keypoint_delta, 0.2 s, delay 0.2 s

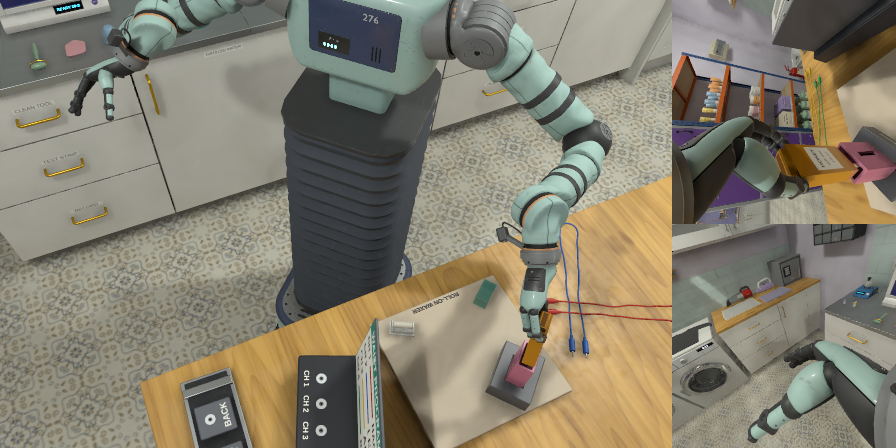R -437 781 813, -22 58 -78, -85 28 44, 81, tips 13 -10 103, 18 89 104, 3 90 105. L 382 934 465, 42 87 -27, 44 7 90, 42, tips 13 -10 105, 18 -64 105, 3 -65 105. Base. Camera 2040, 2 81 58, 100 -2 0

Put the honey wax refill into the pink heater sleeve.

R500500500 L500505502493500490505502516t501472494i499519495m500511497 B500500500
